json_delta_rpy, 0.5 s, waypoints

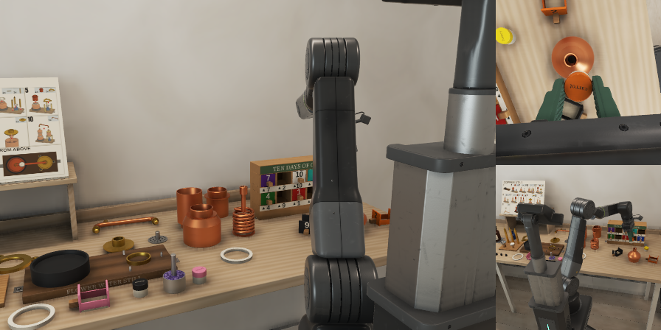R 505 -337 185, -5 -25 -97, -98 19 1, 33. Base. Camera -522 434 506, 89 -39 -23, -40 -92 0

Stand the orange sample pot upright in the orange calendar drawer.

{"arm": {"position": {"x": 13.6, "y": -136.9, "z": -82.4}, "rotation": {"roll": -0.4, "pitch": -0.1, "yaw": 0.1}, "grip": 0.25}, "base": {"forward": -0.1, "left": 0.0, "turn_left": 0.0}}
